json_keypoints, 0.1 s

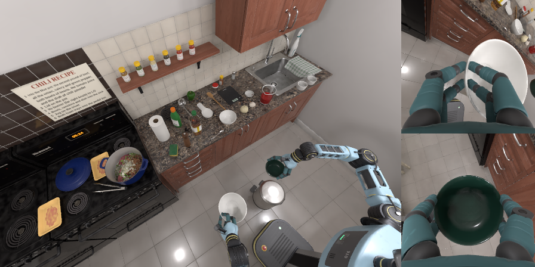R 525 -126 208, 23 49 -84, 88 -47 -3, 103, tips 20 -59 131, 19 61 131, -19 57 132, -19 -55 132. L 543 297 212, 61 -36 -71, 9 -86 51, 0, tips 19 6 130, 19 -8 130, -19 -10 130, -19 4 130. Base. Camera 531 392 1186, 44 -30 -85, -66 -75 -7
{"right": {"points": [496.9, -183.9, 308.6, 470.5, -96.6, 209.1, 579.5, -154.5, 206.0], "thumb": [19.5, -58.8, 131.4], "index": [18.6, 60.9, 131.4], "middle": [-18.6, 56.8, 131.6], "ring": [-18.6, -54.5, 131.6]}, "left": {"points": [470.6, 339.8, 297.1, 544.3, 288.2, 217.1, 542.6, 305.3, 206.9], "thumb": [19.0, 6.0, 129.5], "index": [18.6, -8.5, 130.1], "middle": [-18.6, -9.9, 129.9], "ring": [-18.6, 3.7, 130.3]}, "base": [0.0, 0.0, 0.000]}

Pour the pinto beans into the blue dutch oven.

{"right": {"points": [495.5, -188.2, 309.2, 475.7, -104.1, 209.7, 571.6, -155.1, 206.9], "thumb": [18.5, -26.0, 132.8], "index": [18.6, 7.7, 128.5], "middle": [-18.6, 6.9, 127.6], "ring": [-18.6, -6.8, 127.5]}, "left": {"points": [468.7, 336.2, 299.3, 542.6, 284.3, 219.7, 540.9, 301.4, 209.5], "thumb": [18.9, -17.4, 114.7], "index": [17.6, 29.5, 98.1], "middle": [-19.6, 20.9, 109.1], "ring": [-19.6, -24.2, 111.7]}, "base": [-1.0, -26.5, -0.014]}
